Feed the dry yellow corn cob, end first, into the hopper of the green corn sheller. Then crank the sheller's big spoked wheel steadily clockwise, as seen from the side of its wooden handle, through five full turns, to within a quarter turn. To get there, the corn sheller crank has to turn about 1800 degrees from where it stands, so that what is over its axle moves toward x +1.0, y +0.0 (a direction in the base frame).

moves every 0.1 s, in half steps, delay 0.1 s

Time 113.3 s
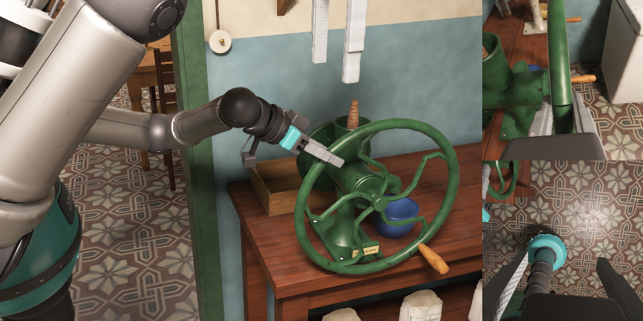C528 R526544389501600500527499404080e477514354 L545607450578559523527501404020e453602477

L581456521500502508500
L576468520500502506500
L569476518499502504500
L554484514501502502500
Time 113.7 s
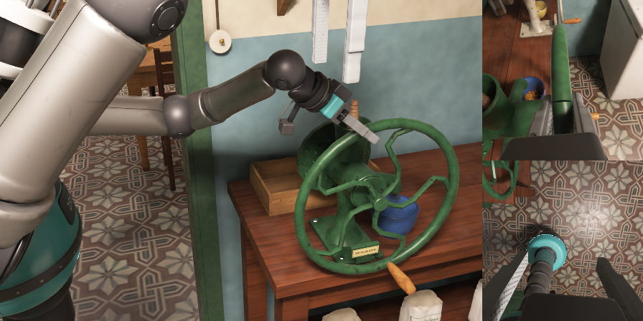C528 R526544389501600500527499404080e477515354 L562599455572566521526502404020e465590470

L538488510500502500500
L518488505
L506488500
hold
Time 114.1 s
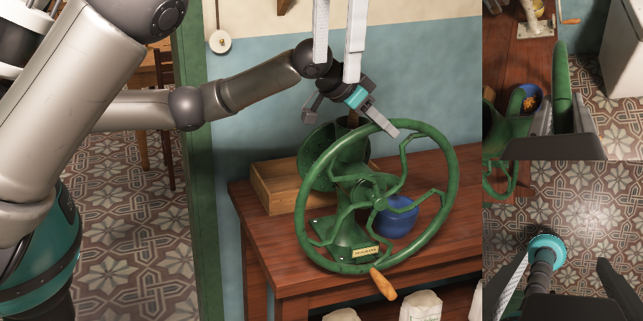C528 R527544389501600500526499404080e477515354 L570598457570568519525501403020e470584464

hold
L500492500501500498524
hold
hold
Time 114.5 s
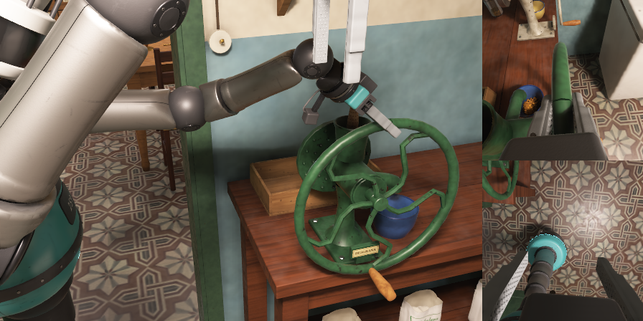C528 R527544389501600500527499404080e477515354 L571598457571568520526501403021e470584464

hold
hold
hold
L498502499500500500536
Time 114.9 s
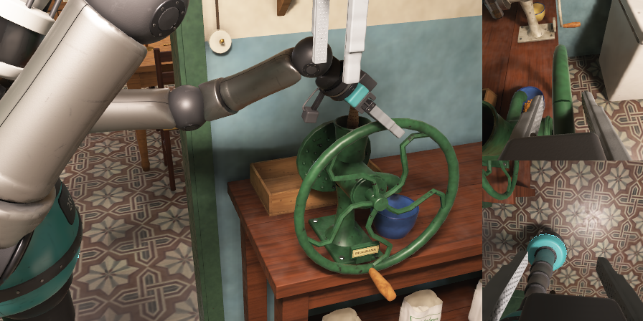C528 R526544389501600500527499404080e477515354 L571596457572567520525502403044e470584464

L491490496
L482478495
L469458492
L457444487
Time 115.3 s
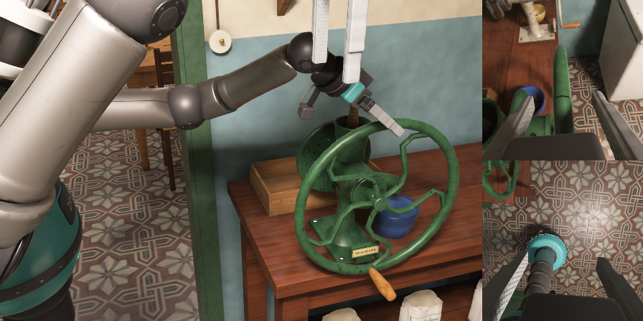C528 R526544389501600500527500404080e477515354 L568593456572567520525502403072e469584465

L448432485
L444430486
L448434485
L455442488e497468511
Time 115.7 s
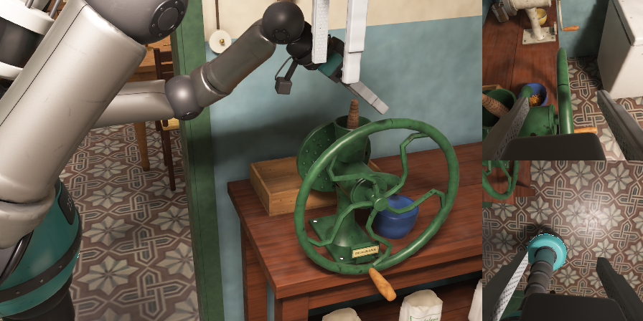C528 R526544389501600500526500404080e477515354 L557579453572567520525501403080e468580469

L466456491
L478470494
L488486495
hold
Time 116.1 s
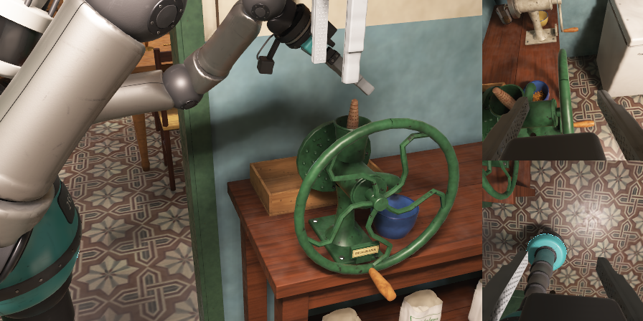C528 R526544389501600500527499404080e477514354 L550570451572567520526502403080e467575470

hold
hold
hold
hold
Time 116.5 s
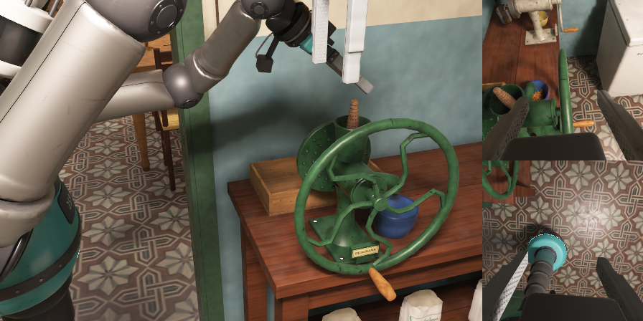C528 R526544389501600500527499404080e477514354 L550570451572567520526502403080e468574470

hold
hold
hold
hold
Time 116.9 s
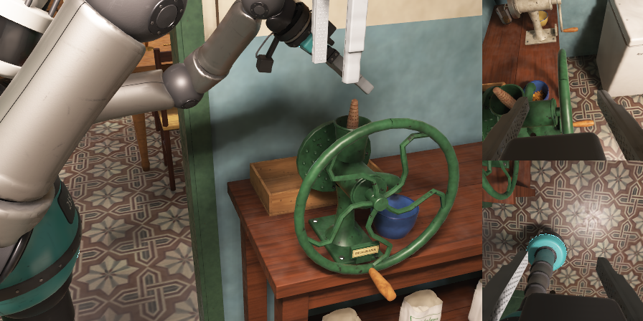C528 R526544389501600500526499404080e477514354 L550570451572567520526502403080e468574470

done
